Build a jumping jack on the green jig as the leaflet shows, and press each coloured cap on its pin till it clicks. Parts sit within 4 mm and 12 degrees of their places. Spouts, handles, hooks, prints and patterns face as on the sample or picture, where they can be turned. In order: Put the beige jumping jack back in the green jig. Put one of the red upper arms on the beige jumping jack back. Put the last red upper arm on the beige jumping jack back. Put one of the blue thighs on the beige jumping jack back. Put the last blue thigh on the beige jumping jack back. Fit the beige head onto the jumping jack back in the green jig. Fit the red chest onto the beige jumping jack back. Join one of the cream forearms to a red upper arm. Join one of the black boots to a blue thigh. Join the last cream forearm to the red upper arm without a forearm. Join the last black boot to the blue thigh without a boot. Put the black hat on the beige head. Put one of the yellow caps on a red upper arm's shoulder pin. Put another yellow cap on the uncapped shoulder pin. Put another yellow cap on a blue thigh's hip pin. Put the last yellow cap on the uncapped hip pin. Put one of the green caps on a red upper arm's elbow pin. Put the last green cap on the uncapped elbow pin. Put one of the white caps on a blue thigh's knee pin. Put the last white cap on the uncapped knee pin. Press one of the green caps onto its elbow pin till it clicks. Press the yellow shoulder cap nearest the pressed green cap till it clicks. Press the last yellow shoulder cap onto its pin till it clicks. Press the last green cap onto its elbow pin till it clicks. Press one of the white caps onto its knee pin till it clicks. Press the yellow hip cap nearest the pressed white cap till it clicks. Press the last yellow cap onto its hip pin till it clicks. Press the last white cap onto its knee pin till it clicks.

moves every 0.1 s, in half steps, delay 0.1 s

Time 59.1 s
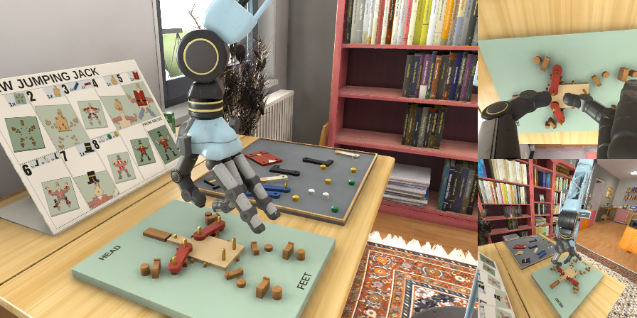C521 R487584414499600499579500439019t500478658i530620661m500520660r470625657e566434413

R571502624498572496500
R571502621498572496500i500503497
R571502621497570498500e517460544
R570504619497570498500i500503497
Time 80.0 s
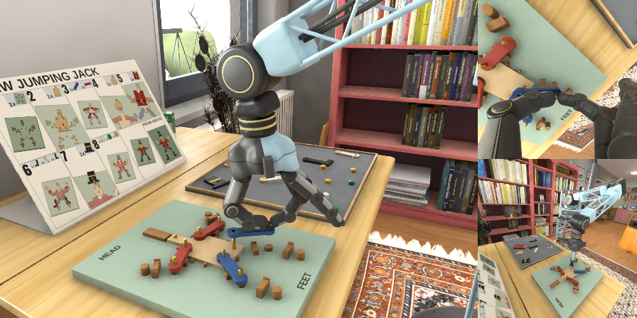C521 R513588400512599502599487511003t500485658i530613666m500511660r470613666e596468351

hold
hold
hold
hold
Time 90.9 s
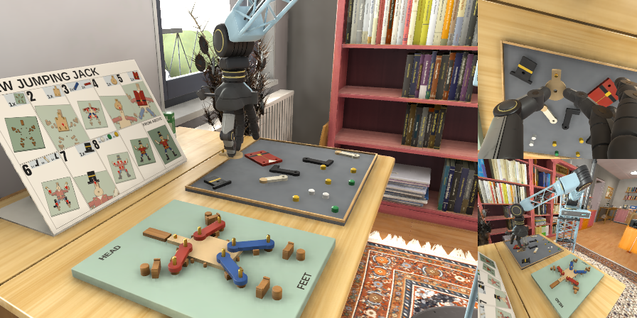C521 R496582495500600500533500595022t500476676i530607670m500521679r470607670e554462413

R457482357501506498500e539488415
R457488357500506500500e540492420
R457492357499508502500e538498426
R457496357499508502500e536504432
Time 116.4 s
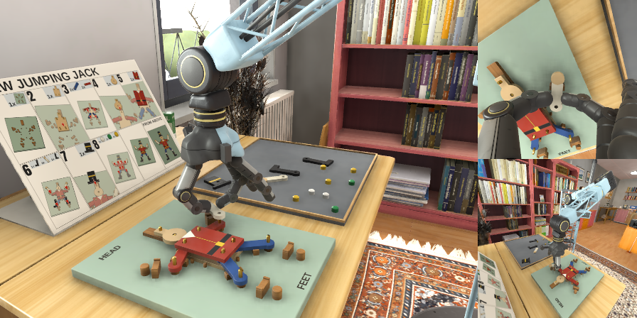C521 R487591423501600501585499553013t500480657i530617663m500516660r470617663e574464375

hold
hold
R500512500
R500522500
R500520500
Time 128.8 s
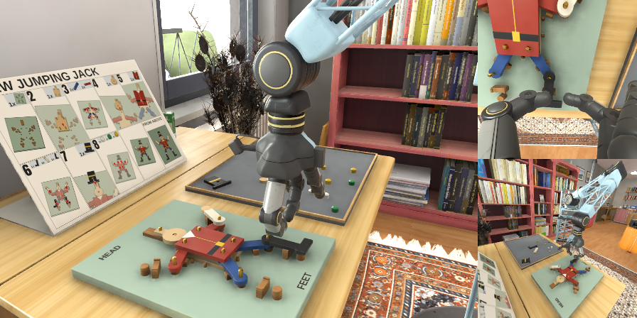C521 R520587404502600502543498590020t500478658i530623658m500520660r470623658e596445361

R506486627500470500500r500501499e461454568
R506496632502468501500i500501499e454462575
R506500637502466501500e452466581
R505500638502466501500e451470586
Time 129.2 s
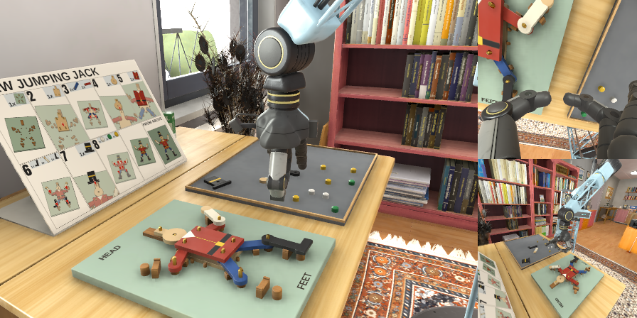C521 R521583429501600502522498598020t500478658i530624657m500520660r470624657e588437375

R507502638501468498500e453474587
R507502635503468500500e455476591
R508504633503468500500e459480591
R507510628502468501500e462486591
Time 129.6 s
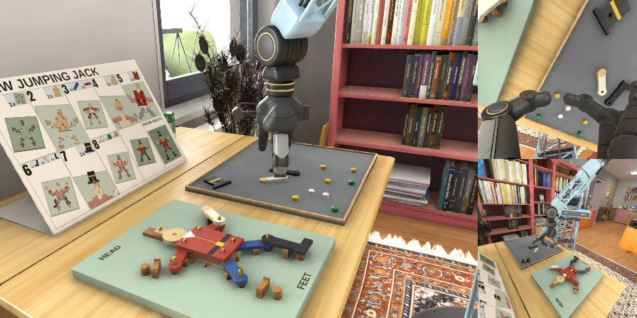C521 R522583457500600503498497600020t500478658i530625657m500520660r470624657e576433393

R506518619500472500500e463494587
R506530602500476500500e465504580
R504542584502480501500
R503548551502488501500
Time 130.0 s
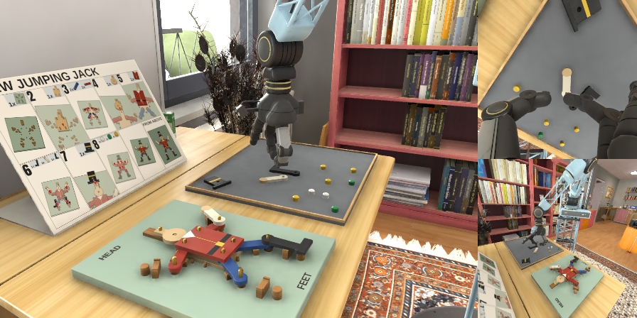C521 R524588480500600502479498598020t500478658i530625657m500520660r470624657e567433412

R499546522502494501500
R499532504
hold
hold
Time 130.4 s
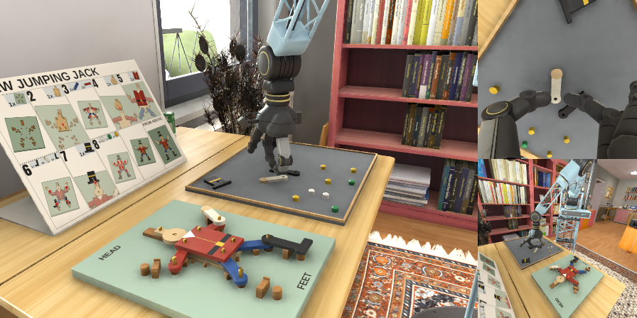C521 R524595485500600503474497597020t500478658i530625657m500520660r470624657e562438420

hold
R500516500
R500528500
R500534500
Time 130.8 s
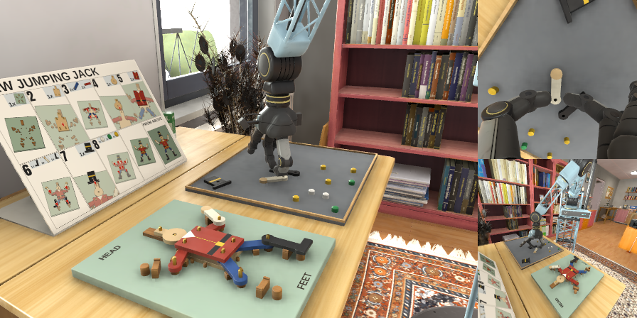C521 R524597485499600503475497597020t500478658i530625657m500520660r470624657e562439420

R500526500
R501516498
R500508500
hold
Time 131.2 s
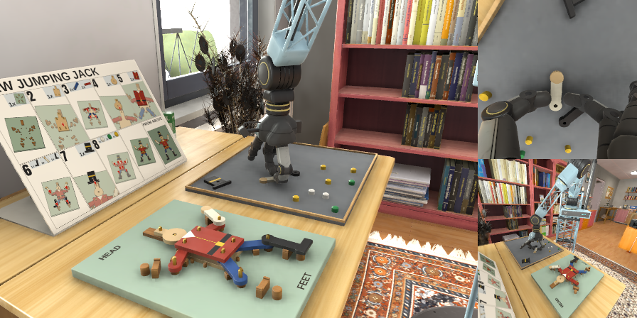C521 R524601485499600503475497597020t500478658i530625657m500520660r470624657e560442422

R500502500
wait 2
Rt500504500m500496500
Rt500505500m500495500
Rm500495500
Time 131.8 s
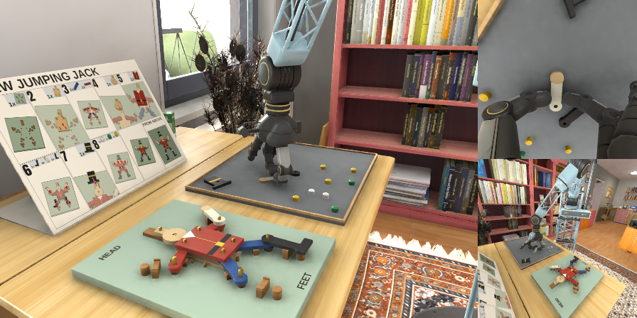C521 R524601485499600503475497597016t500479658i530625657m500519660r470624657e560442422

Rt500504500m500494500
Rt500499499i500499501m500498498
Ri500497503m500498498r500498502
Rt500500499i500495504r500497503
Ri500495504
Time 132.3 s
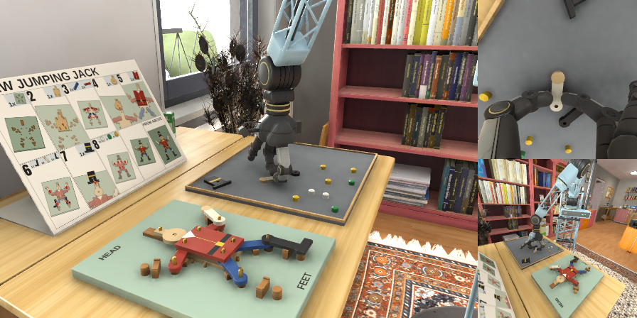C521 R524601485499600503475497597013t500480658i530624658m500516660r470624657e560442422

R500496500i500496503
R500484500i500498502r500499501e512482486
R500462500m500499500e522468479
R500436497e533450474
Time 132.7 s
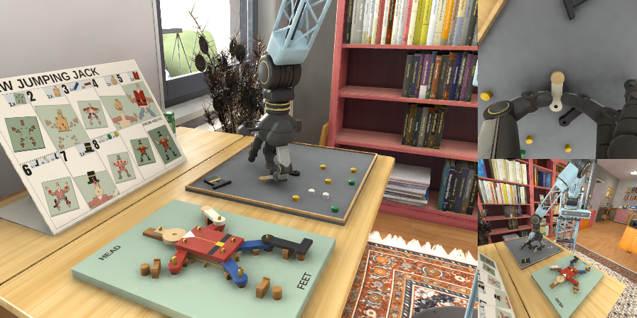C521 R524600485499600503475497597013t500480658i530619662m500516660r470621660e560441421

R489426477i500499501e541448460
R467434442498504499500
R448456407500506497500
R436476386500506497500
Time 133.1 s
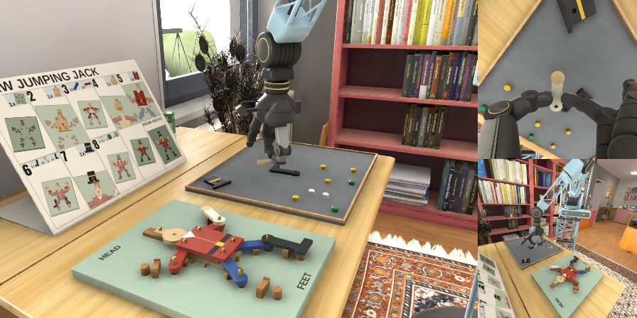C521 R521586480499600503476497597013t500480658i530618663m500516660r470621660e566433414

R431490377500506500500e531516412
R428498373500508500500e528526416
R426502369500508500500e526530423
R426504369499508502500e522532432
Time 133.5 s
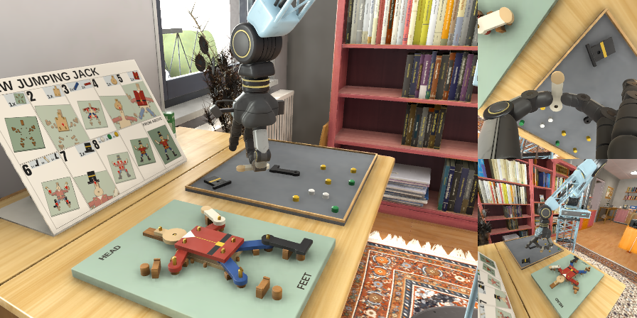C521 R507582456500600503481497598013t500480658i530618663m500516660r470621660e572438396

R427504372499508502500e520534438
R427502372497508500500e517538446
R428502370497508500500
R426502369497508500500t500502499
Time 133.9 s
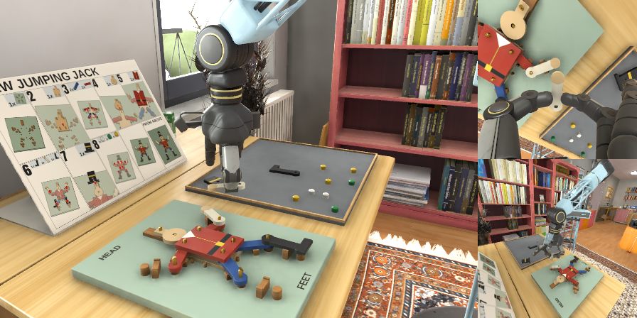C521 R492582430500600503487497599013t500480658i530618663m500516660r470621660e575447383

R427504372499508502500
R431506377499508502500e501550471
R435512385499508502500t500501499m500498499e495554479
R441516394496506502500e489556487
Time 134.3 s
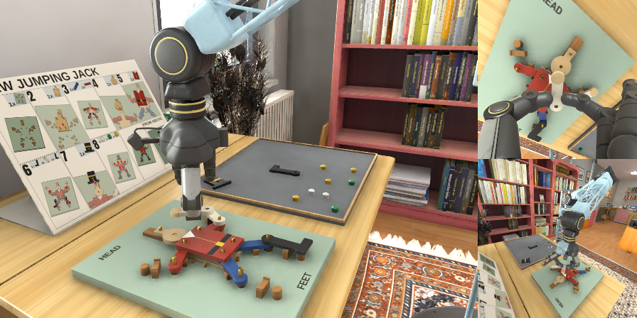C521 R477583403501600503493497600012t500481658i530618663m500516660r470621660e575459376

R452528416496504502500e488550496
R468538448
R483534476499502502500
R492518494
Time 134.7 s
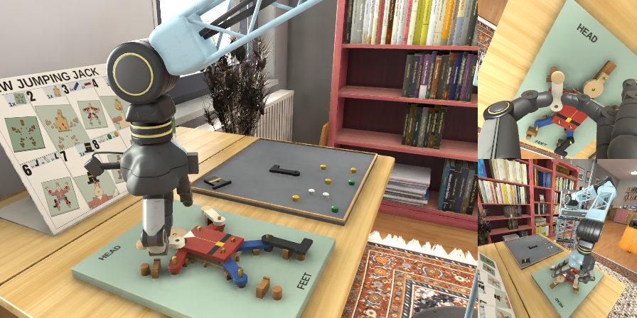C521 R467587385500600503496497600013t500480658i530618663m500516660r470621660e572472374

R498506499
hold
hold
R499506502497500500500
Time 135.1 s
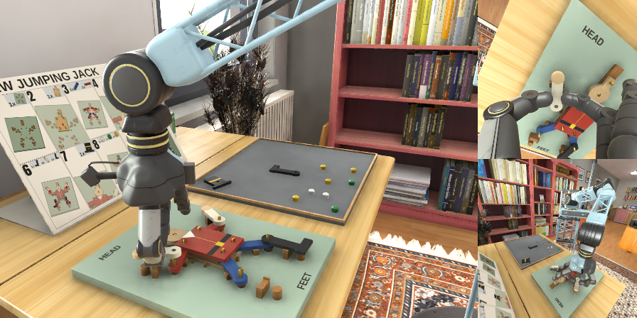C521 R466590384500600502497498600013t500480658i530618663m500516660r470621660e571474374

R499512502497498500500
R500514503
R500512500
hold
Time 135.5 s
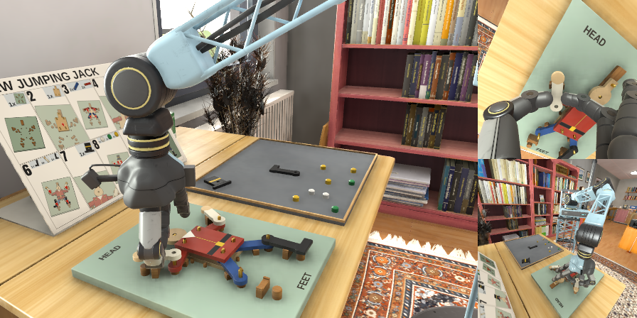C521 R466591385500600501496499600013t500480658i530618663m500516660r470621660e571474375

hold
hold
R502512501
R500522500
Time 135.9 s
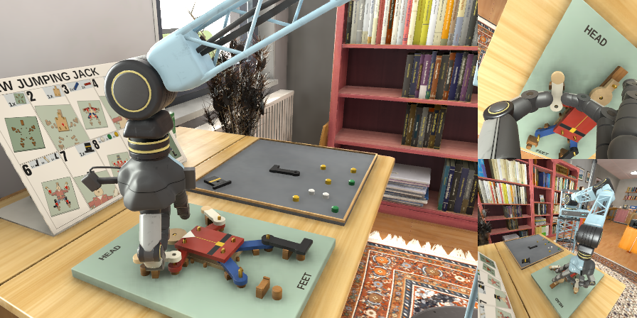C521 R466592385500600501496499600013t500480658i530618663m500516660r470621660e571475375

R500520500
hold
hold
Rt500501500
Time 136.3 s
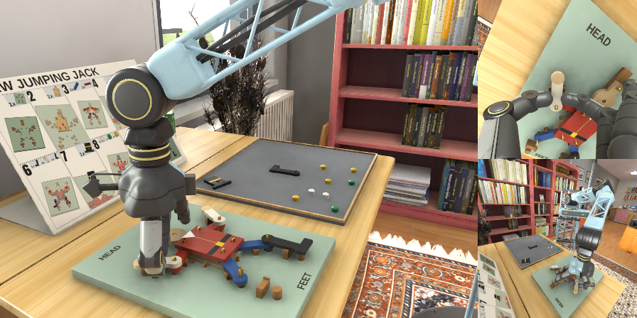C521 R466594384500600501496499600013t500480658i530618663m500516660r470621660e570476375

R500504500m500499500
Rt500499500m500501500
hold
Rt500498500m500502500
Rt500497500i500502498m500504500r500501499
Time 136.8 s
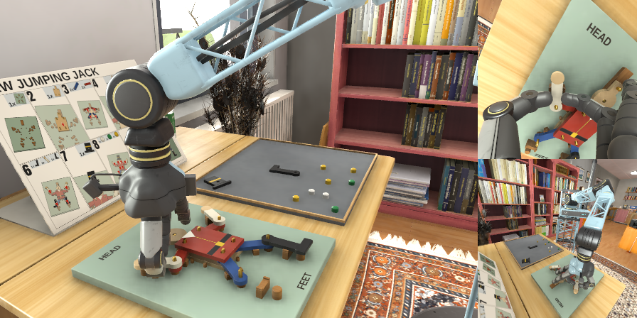C521 R466595384500600501496499600014t500480658i530618663m500517660r470621660e570476375

Rt500498500i500504496r500502498
R500498503t500499500i500506495r500503497
R504478508r500504496
R510456517500502500500i500503497r500505496
